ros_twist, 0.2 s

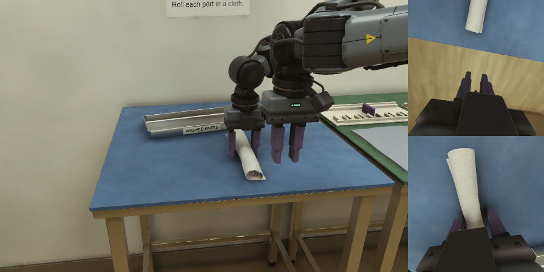R 247 -151 19, 1 0 -100, 100 -1 1, 50. L 217 61 116, 1 0 -100, -100 1 -1, 24. Base. Camera 434 597 405, -10 -91 -41, -99 12 -2

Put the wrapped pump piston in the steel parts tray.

right_twist: {linear: {x: -0.003, y: -0.003, z: -0.019}, angular: {x: 0.01, y: 0.01, z: 0.00}}
right_gripper: {position: 0.010}
left_twist: {linear: {x: 0.000, y: 0.000, z: 0.000}, angular: {x: 0.00, y: 0.00, z: 0.00}}
left_gripper: {position: 0.024}
cmd_vel: {linear: {x: 0.000, y: 0.000}, angular: {z: 0.00}}
